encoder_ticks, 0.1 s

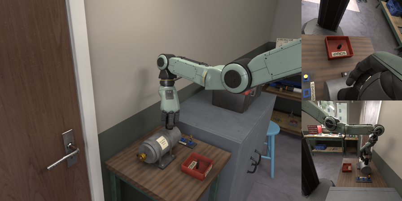R joints -7 50 42 10 -106 -146, 711 85 159, 31 -14 -94, -85 41 -34, 42, tips 19 25 148, 31 86 150, 8 87 150, -13 49 80. Torso joints 811. Camera -17 660 673, 77 -49 -41, -54 -84 1
1966,2615,2525,2160,845,390,42,19,25,148,31,86,150,8,87,150,-13,49,80,811

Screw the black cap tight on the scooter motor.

1956,2612,2534,2120,823,254,34,19,29,148,31,82,150,8,82,150,-13,49,80,812
